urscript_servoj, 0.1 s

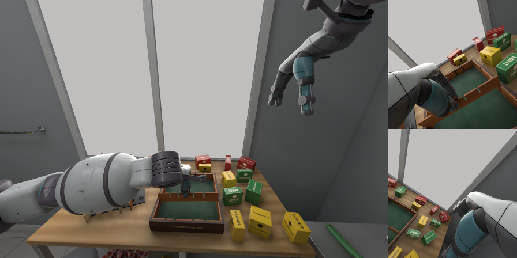R joints 19 133 35 114 -68 63 -132, 610 -252 1386, 0 0 -100, 100 0 0, 119, tips 21 -14 152, 30 130 154, 6 130 155. L joints 100 44 -76 129 42 -90 80, 647 53 1012, 8 -6 -100, -100 0 -8, 0, tips 22 -49 153, 30 -68 154, 6 -69 154. Torso joints 446. Base. Head 2 20. Camera 226 4 1443, 94 4 -34, 4 -100 0
servoj([0.3269, 2.3255, 0.6097, 1.9948, -1.1924, 1.0978, -2.3109]) # right
rq_move(0) # right
set_thumb([0.021, -0.014, 0.152]) # right
set_index([0.030, 0.130, 0.154]) # right
set_middle([0.006, 0.130, 0.155]) # right
servoj([1.7526, 0.7639, -1.3212, 2.2500, 0.7381, -1.5650, 1.4049]) # left
rq_move(255) # left
set_thumb([0.022, -0.049, 0.153]) # left
set_index([0.030, -0.068, 0.154]) # left
set_middle([0.006, -0.069, 0.154]) # left
set_torso([0.446])
set_base([0.000, 0.000, 0.0000])
set_head([0.0379, 0.3442])

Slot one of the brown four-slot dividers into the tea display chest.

servoj([0.3260, 2.3259, 0.6096, 1.9951, -1.1927, 1.0972, -2.3104]) # right
servoj([1.7584, 0.7522, -1.3354, 2.2450, 0.7314, -1.5816, 1.4014]) # left
set_thumb([0.022, -0.063, 0.148]) # left
set_index([0.029, -0.059, 0.151]) # left
set_middle([0.006, -0.064, 0.152]) # left
set_base([0.000, 0.000, -0.0001])
